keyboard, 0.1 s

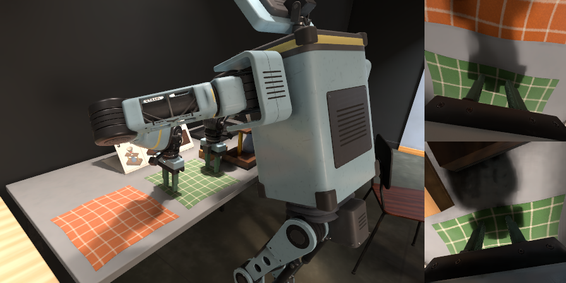R 17 512 1010, -1 100 0, 70 1 -72, 44. L -140 513 850, 0 100 0, -70 -1 71, 44. Base. Camera 531, 1 36 93, 100 -4 0

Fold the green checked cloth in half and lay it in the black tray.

R> f1 L> f1
